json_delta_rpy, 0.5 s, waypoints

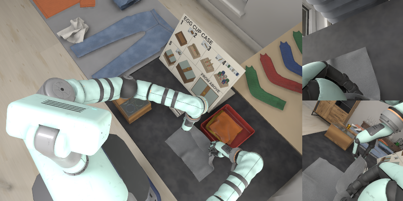R 470 -145 104, -20 18 -96, 3 98 18, 0, tips 16 36 103, 17 49 105, 3 47 104. L 466 31 103, 41 30 -86, 71 50 50, 0, tips 13 -37 103, 18 -45 104, 3 -46 105. Base. Camera 87 -229 1228, 24 36 -90, 82 -57 0

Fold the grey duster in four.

{"right": {"position": {"x": -12.8, "y": -6.1, "z": -9.9}, "rotation": {"roll": -1.3, "pitch": -1.9, "yaw": 0.0}, "thumb": {"thumb_x": -0.8, "thumb_y": 12.5, "thumb_z": -5.1}, "index": {"index_x": -0.4, "index_y": -11.2, "index_z": -4.3}, "middle": {"middle_x": 0.4, "middle_y": -2.4, "middle_z": -0.9}}, "left": {"position": {"x": -13.8, "y": -5.4, "z": -9.6}, "rotation": {"roll": 0.2, "pitch": -2.4, "yaw": 0.0}, "thumb": {"thumb_x": 1.6, "thumb_y": -11.3, "thumb_z": -4.8}, "index": {"index_x": -0.6, "index_y": 8.2, "index_z": -3.2}, "middle": {"middle_x": 0.5, "middle_y": 4.0, "middle_z": -2.1}}, "base": {"forward": -0.1, "left": -0.3, "turn_left": 0.0}}
